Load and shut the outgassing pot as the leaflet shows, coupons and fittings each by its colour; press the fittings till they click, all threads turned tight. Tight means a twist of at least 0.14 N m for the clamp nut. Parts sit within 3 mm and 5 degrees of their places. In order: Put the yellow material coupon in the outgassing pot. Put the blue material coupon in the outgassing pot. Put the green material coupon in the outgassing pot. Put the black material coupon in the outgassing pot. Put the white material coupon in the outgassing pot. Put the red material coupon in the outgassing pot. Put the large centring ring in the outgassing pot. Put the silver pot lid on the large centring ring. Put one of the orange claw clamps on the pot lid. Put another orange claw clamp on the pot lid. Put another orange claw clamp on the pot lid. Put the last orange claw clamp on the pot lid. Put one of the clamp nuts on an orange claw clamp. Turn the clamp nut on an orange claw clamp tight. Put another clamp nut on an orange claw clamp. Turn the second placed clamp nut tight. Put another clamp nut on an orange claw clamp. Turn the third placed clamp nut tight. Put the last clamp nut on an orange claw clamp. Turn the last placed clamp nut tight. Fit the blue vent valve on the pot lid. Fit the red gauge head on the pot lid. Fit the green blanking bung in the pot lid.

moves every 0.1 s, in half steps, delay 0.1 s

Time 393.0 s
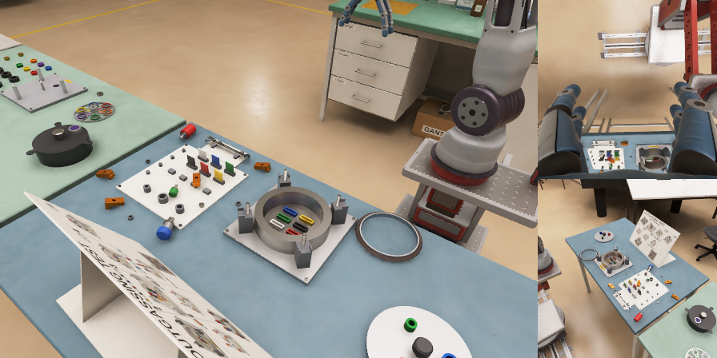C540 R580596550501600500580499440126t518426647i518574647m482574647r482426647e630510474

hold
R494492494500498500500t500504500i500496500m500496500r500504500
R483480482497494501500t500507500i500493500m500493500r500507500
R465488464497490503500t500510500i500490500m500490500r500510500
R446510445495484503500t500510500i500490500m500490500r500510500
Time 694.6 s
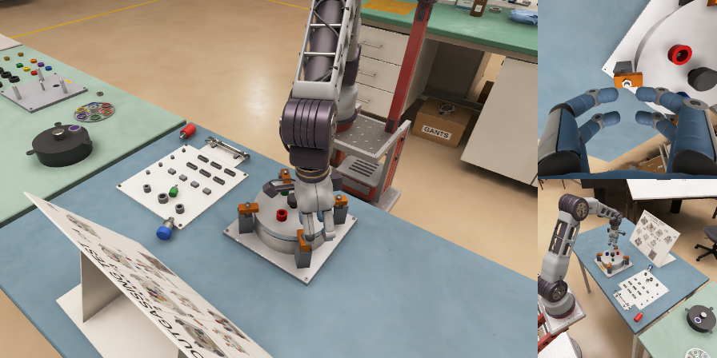C540 R527642376513599502490500600020t518482631i518518630m482518630r482482630e539533454

hold
Rt500498502i500502503m500502503r500498503
Rt500487510i500513511m500514511r500486511
Rt500471516i500534517m500534517r500466517
Rt500453513i500543513m500543513r500457513
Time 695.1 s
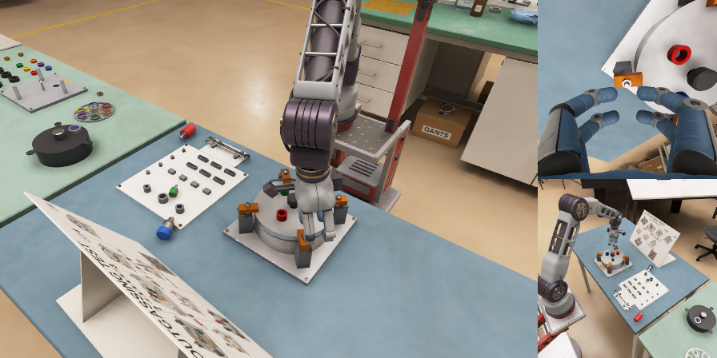C540 R527642376513599502490499600028t518478635i518522635m482522635r482478635e539533454

Ri500538505m500537505r500462505
Rt500474499i500526499m500526499r500474499
Ri500513498
Rm500506499
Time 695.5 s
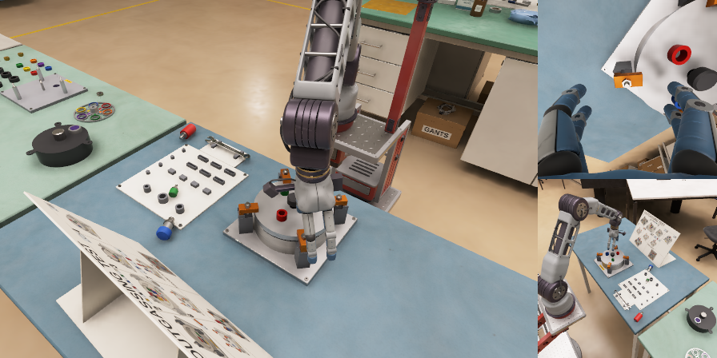C540 R527642376513599502490499600121t518431648i518568648m482568647r482432648e539533454

hold
hold
R490484505500486500500t500508500i500496500m500496500r500504500
R474470510500466500500t500512500i500493500m500493500r500507500
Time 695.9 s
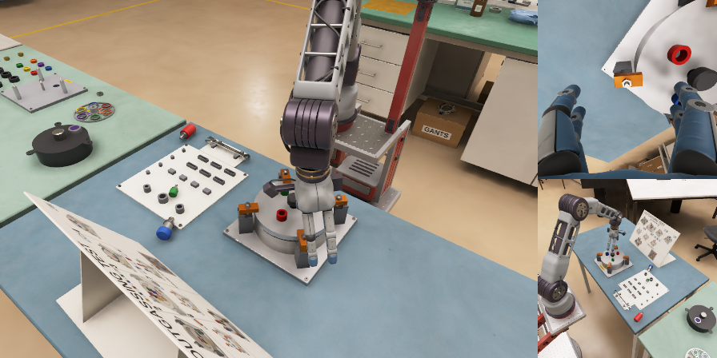C540 R527642376513599502490499600126t518426646i518574646m482574646r482426647e539533454

R448474517497440501500t500512500i500490500m500490500r500510500
R429490526499416504500t500508500i500490500m500490500r500510500
R419496531499402504500t500506500i500490500m500490500r500510500
R416498528497396503500t500504500i500490500m500489500r500511500
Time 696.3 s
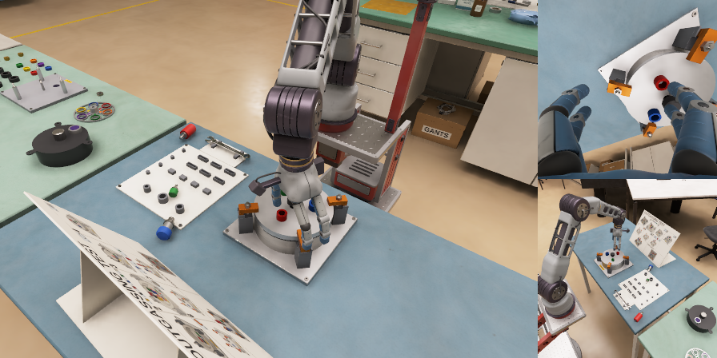C540 R517637380510599506450500586107t518440647i518563647m482563647r482436647e536532456

R416500526497394501500t500504500i500489500m500489500r500511500
R419502523497394501500t500505500i500488500m500489500r500511500
R423502517496394501500t500506500i500488500m500489500r500511500
R424500514496394501500t500507500i500489500m500488500r500511500
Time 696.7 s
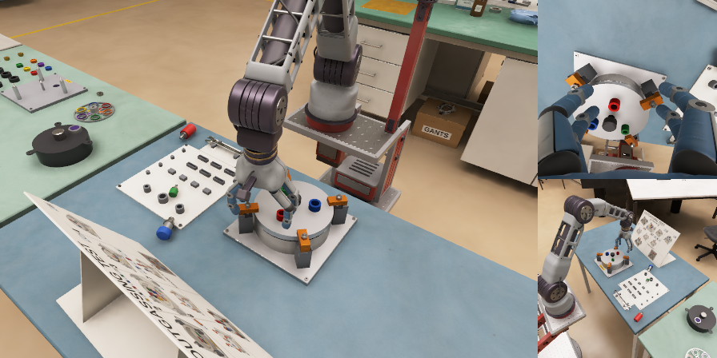C540 R499637385503600509403501525088t518446647i518550647m482550647r482449647e529533457

R427500510496394501500t500508500i500489500m500488500r500511500
R429500507496394499500t500508500i500489500m500488500r500512500
R432502503496394499500t500508500i500489500m500489500r500512500
R432502501497394497500t500508500i500495500m500495500r500505500
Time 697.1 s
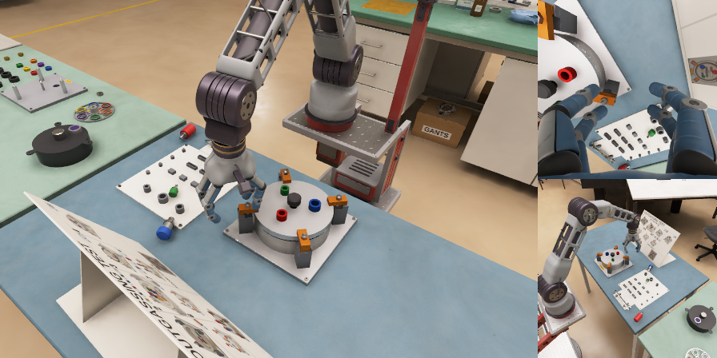C540 R482637387498600506415501448066t518455647i518537647m482536647r482463647e523534459

R435500498497394497500t500509500i500496500m500496500r500505500
R436502496499394497500t500510500
R438502497499394497500t500504499i500492498m500492498r500508498
R440502498499394496500t500514496i500477493m500478493r500522493
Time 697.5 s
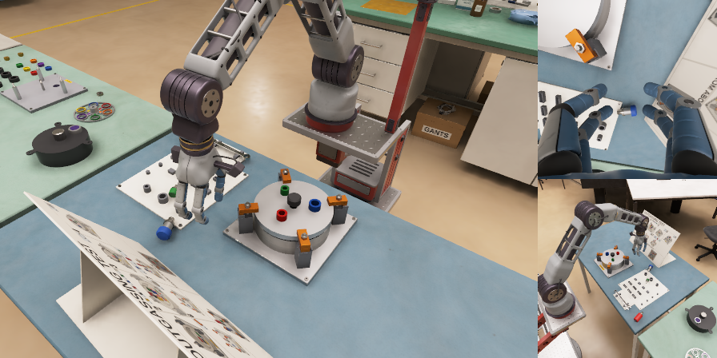C540 R468637387498600502478501403048t518466647i518531647m482530647r482470647e516537459

R442506498501394496500t500502500i500501500m500501500r500499500
R440512498501394496500t500501501i500507502m500507502
R441522500501394496500t500496502
R442532503503394499500i500505501
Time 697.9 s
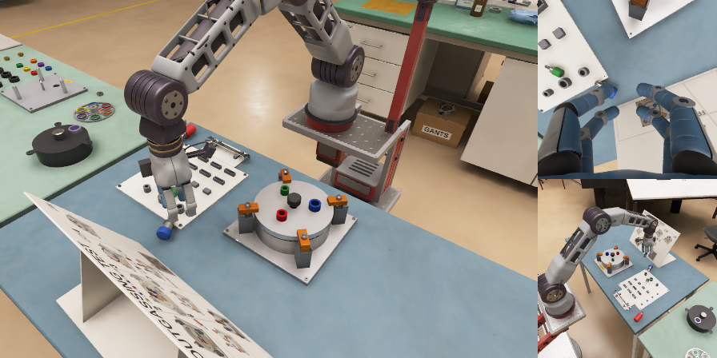C540 R455638386500600501554501416036t518472646i518524646m482524646r482476646e508544456

R453548504503398499500
R465560504503410499500
R480562502502444501500
R491554503500478500500
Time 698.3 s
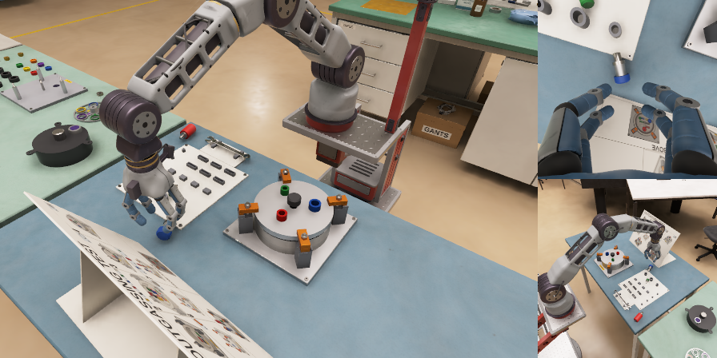C540 R445648387501600504597500475042t518471647i518529647m482529647r482471647e500554453

R495532503
hold
R500500500499500502500
hold
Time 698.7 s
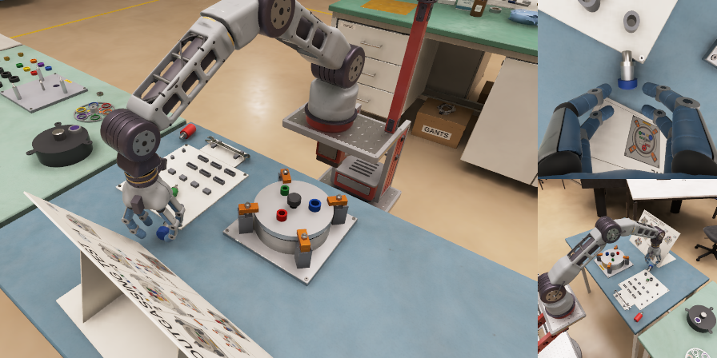C540 R443656387501600504599500485042t518471647i518529647m482529647r482471647e498557452

hold
R501514498500502500500
R501528498
R500534500
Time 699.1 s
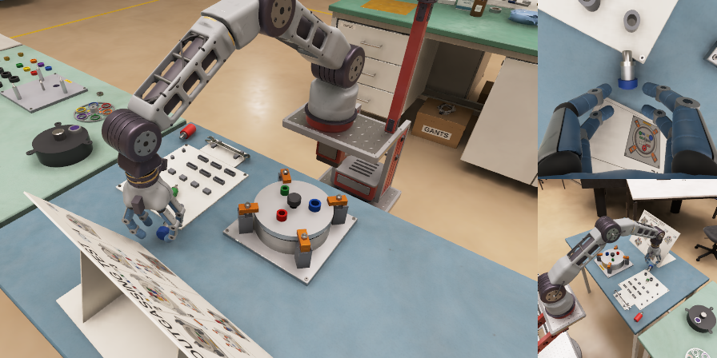C540 R443657387500600504599500485042t518471647i518529647m482529647r482471647e498557451

R500528500500502500500
R500522500
R500514500
R500508500
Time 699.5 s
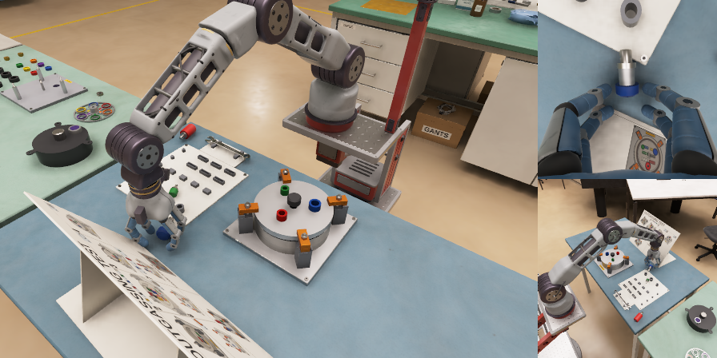C540 R443663387500600504599500484042t518471647i518529647m482529647r482471647e497560450

hold
hold
Rt500502500i500498500m500498500r500501500
Rt500505500i500495500m500495500r500505500
Rt500505500
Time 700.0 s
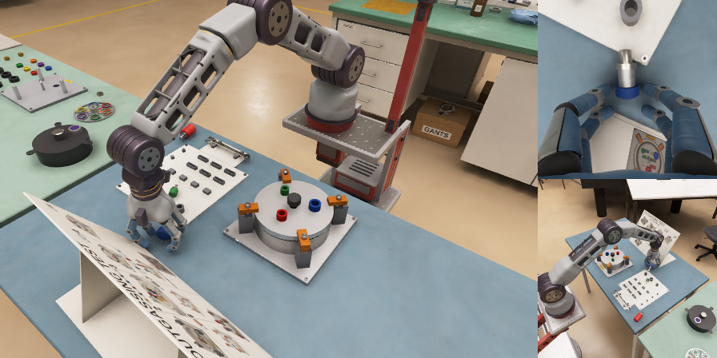C540 R443664387500600504599500483040t518472647i518528647m482528647r482472646e497560450

Rt500505500i500495500m500495500r500505500
Rt500505500i500495500m500495500r500505500
Rt500505500i500495500m500495500r500505500
Rt500500499i500500499m500495500r500505500
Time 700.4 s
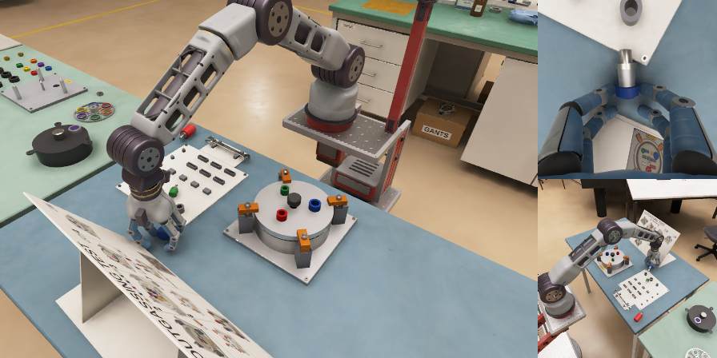C540 R443664387500600504599500483030t518477647i518524647m482522647r482478646e497560450

Rt500499499i500500499m500495500r500505500
Rm500495500r500505500
Rm500495500r500505500
Rm500495500r500505500
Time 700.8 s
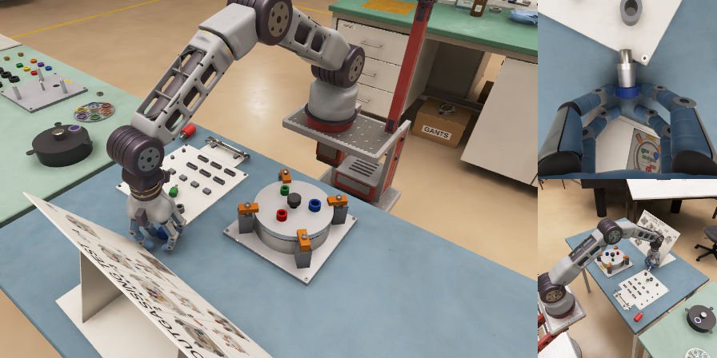C540 R443664387500600504599500483032t518476646i518524646m482516647r482484646e497560450

Rm500495500r500505500
Rm500495500r500505500
Rm500495500r500505500
Rm500495500r500505500
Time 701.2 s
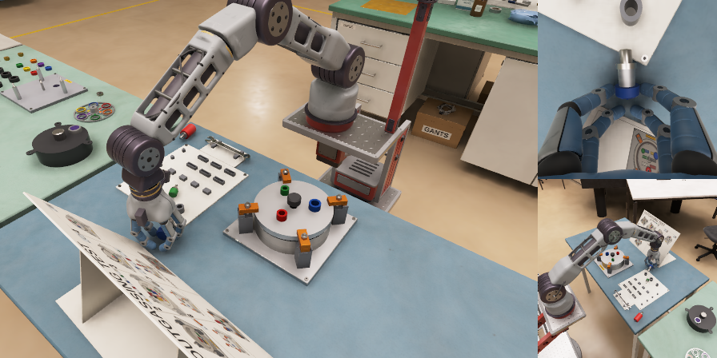C540 R443664387500600504599500483032t518476646i518524646m482511647r482489647e497560450

Rm500495500r500505500
Ri500499500m500498499r500501499
Rt500507498i500489497m500490495r500510495
Rt500514495i500479493m500481489r500519489
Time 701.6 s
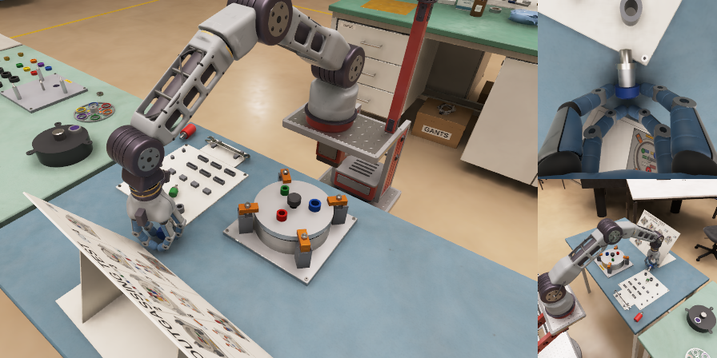C540 R443664387500600504599500483032t518476646i518524646m482507647r482493646e497560450

Rt500518493i500474490m500476486r500524486
hold
Rt500518494
hold
Rt500517494
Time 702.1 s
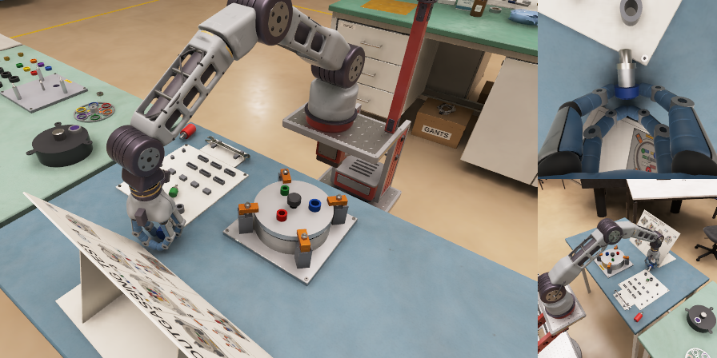C540 R443664387500600504599500483027t518478646i518521646m482505645r482495645e497560450

hold
R500496500
R500474500
R500448500500502500500
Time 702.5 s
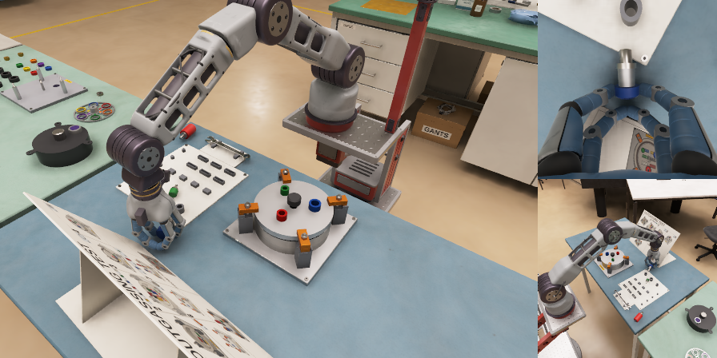C540 R443664387500600504599500483027t518479646i518521646m482505645r482495645e497560450

R506416502489514503500
R517398505477526505500
R546394515467538512500
R572410517462546515500
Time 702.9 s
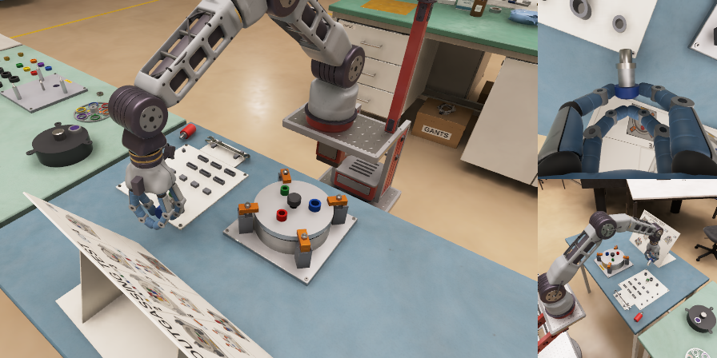C540 R446645387497600492595501470027t518479646i518521646m482505645r482495645e502548457

R584430519460548519500
R582456518465546523500
R575468515471540520500
R559478513478530516500
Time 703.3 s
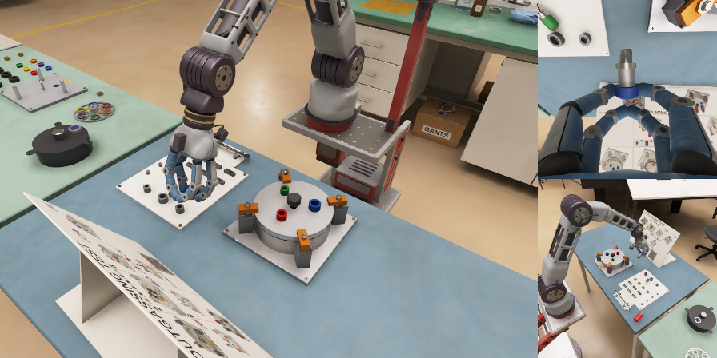C540 R463631391475592470579502439027t518479646i518521646m482505645r482495645e522525474

R545488510485526514500
R540490506487522515500
R538492506488520513500
R536494507488520513500
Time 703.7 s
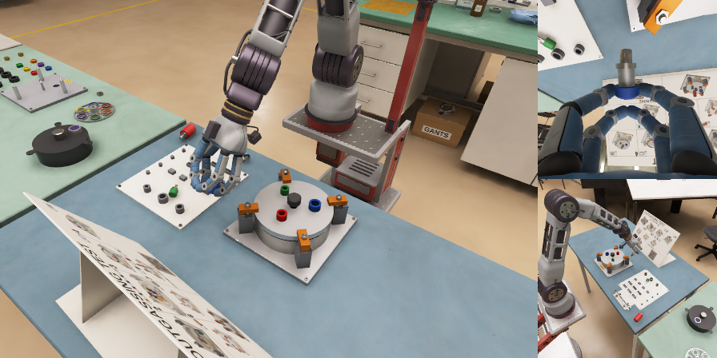C540 R472628393458584465567502425027t518479646i518521646m482505645r482495645e533518480

R536492505489522515500
R541490505489524515500
R550488508487528521500
R560488509485534527500
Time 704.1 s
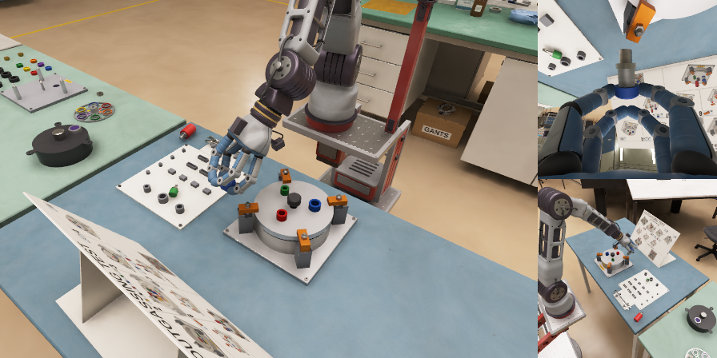C540 R480626394443575466553501415027t518479646i518521646m482505645r482495645e540516482

R572486506485540533500
R590482508485548541500
R609480507487554548500
R622480507492556552500
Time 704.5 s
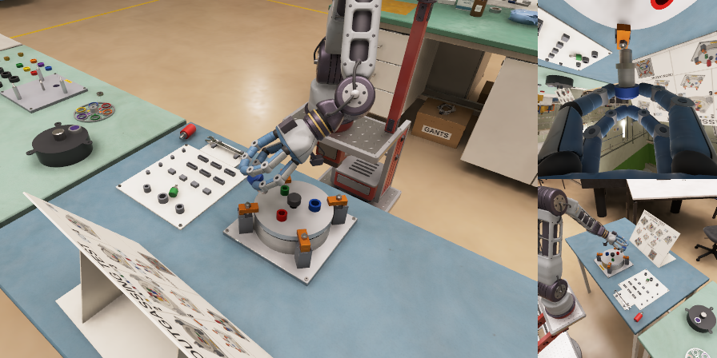C540 R497621397417552480524501403027t518479646i518521646m482505645r482495645e551518475

R628484507496556551500
R626502507502552547500
R612526504506546540500
R575546503506532527500
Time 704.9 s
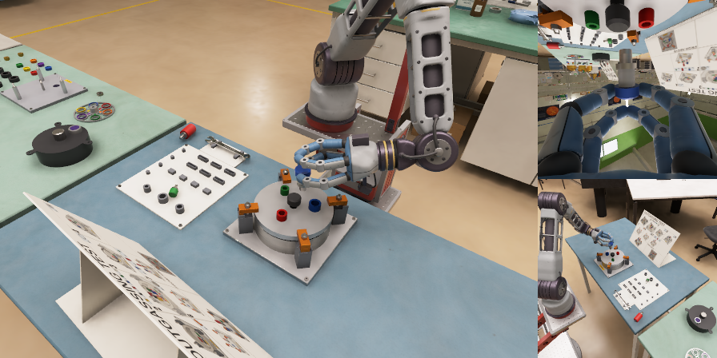C540 R526619399403515518482500402027t518479646i518521646m482505645r482495645e573538448

R535554503504518514500
R510536503
hold
hold
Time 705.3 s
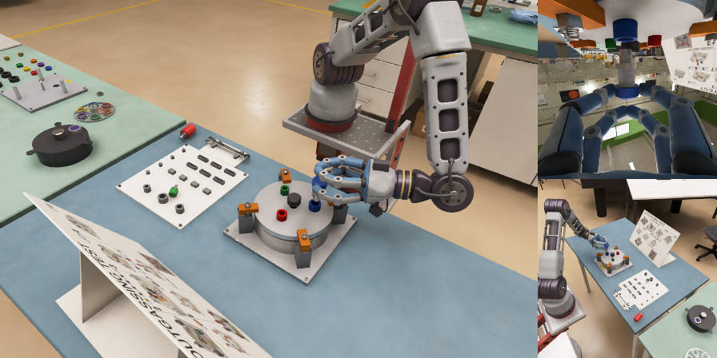C540 R531626400404509525474500403027t518479646i518521646m482505645r482495645e577547440

R498502499
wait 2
R498506499499500497500
R497512501499500496500
R497512501
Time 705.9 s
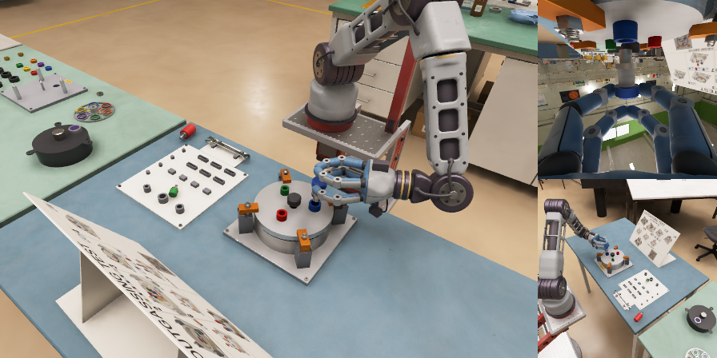C540 R531627400404510526474500403027t518479646i518521646m482505645r482495645e576547440

R500512500
R500510500
R500508500
hold
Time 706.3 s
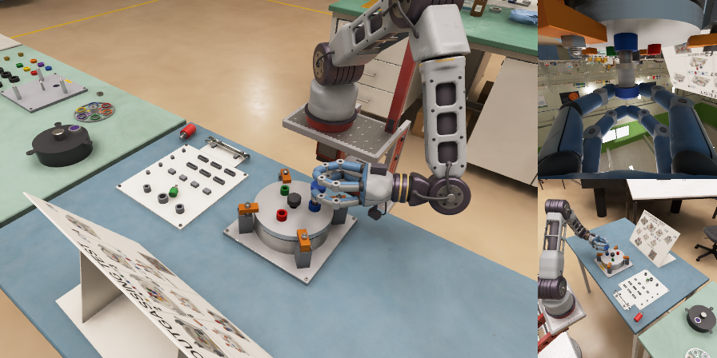C540 R531630400404511526474500403027t518479646i518521646m482505645r482495645e576548439

hold
hold
R500502500t500526488i500464482m500467477r500533477
R500506500t500532483i500457475m500460468r500539469
R500508500t500533483i500456474m500459467r500540468
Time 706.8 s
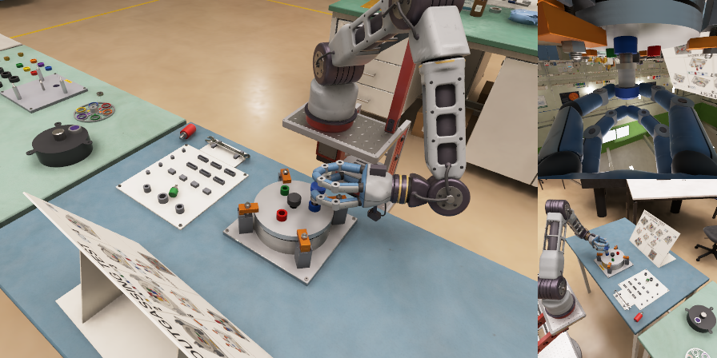C540 R531630400404511526474500403026t518479646i518521646m482505645r482495645e576549439

R500508500i500456473r500540468
R500508500499500497500t501531483i500455473
R499510502497500495500
R499508502498500493500
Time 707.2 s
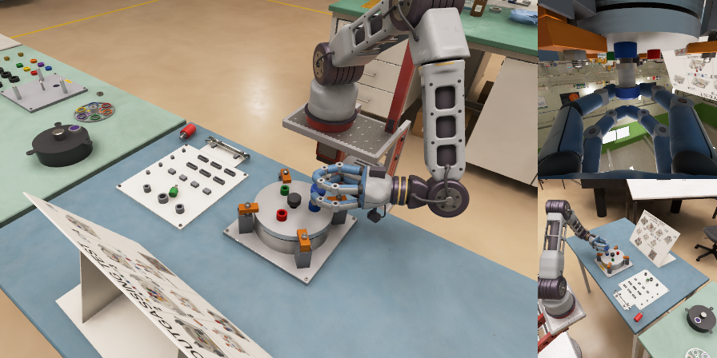C540 R531632400404512526474500403025t518480645i518521646m482504645r482495645e577549439

R498512499499500491500
R498516499499500491500
R497518501499500491500
R497520501497500489500
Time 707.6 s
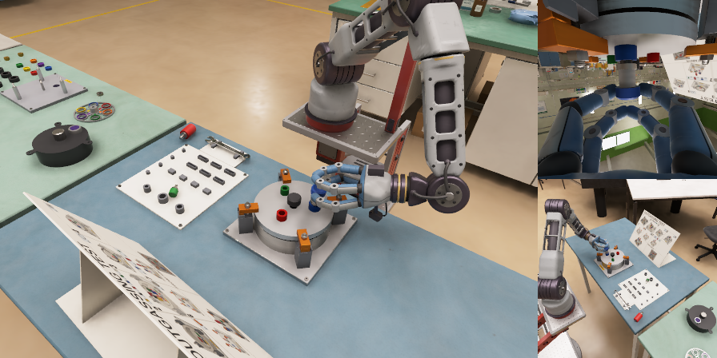C540 R530632400405517525474499403025t518480645i518522645m482504645r482495645e576548440

R496522501
R497522501500500494500
R498522499500500494500
R500518500
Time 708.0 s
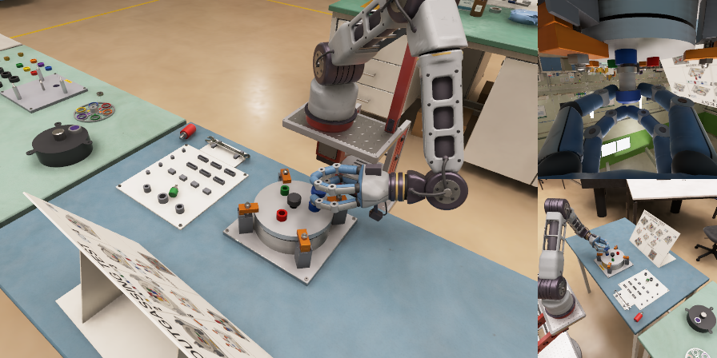C540 R530633400406522525474499403024t517481645i518521645m482504645r482495645e575546441

hold
hold
R503510499503500505500
R504504499503500509500
R503500499503500509500
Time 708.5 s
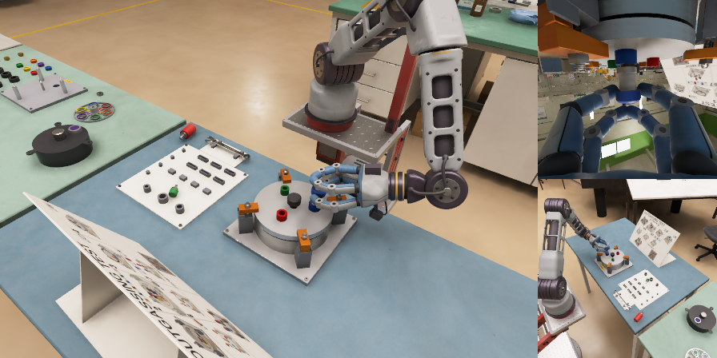C540 R530633400406521525474499403024t517481645i518521646m482504645r482495645e575546441

R500498500504500508500
R500500500
R500504500498500499500
R498508499497500495500
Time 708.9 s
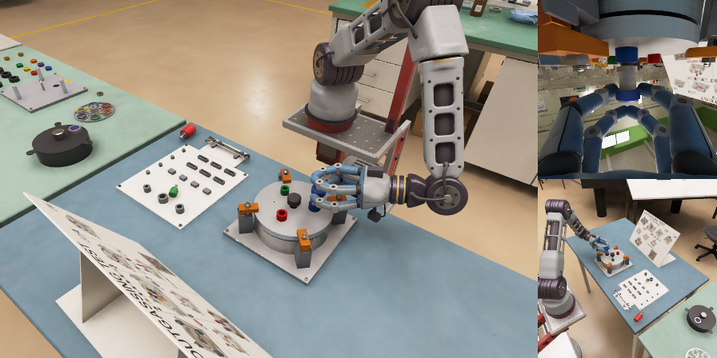C540 R530633400405515526474500403024t519481645i518521646m482504645r482495645e576548439

R497510501499500491500
R497514501497500491500
R497516501498500493500
R498518499498500493500
